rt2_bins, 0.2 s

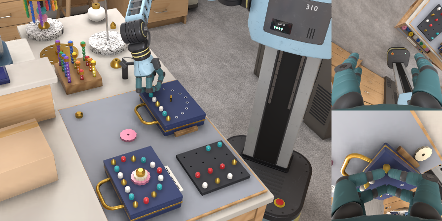R 392 -359 63, 0 33 -94, -100 -3 -1, 4, tips 19 -10 107, 19 10 107, -19 5 108, -19 -5 107. L 470 236 344, 0 0 -100, 0 -100 0, 112, tips 19 66 131, 19 -66 131, -19 -66 131, -19 66 131. Base. Camera 1408 129 920, -71 -31 -64, -42 90 3

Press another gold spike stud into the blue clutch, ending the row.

0 128 129 128 128 128 128 255 128 131 125 128 125 124 128 124 122 128 132 123 128 128 128 128 128 128 0 128 128 128 128 128 128 128 128 128 128 128 128 128 128 128
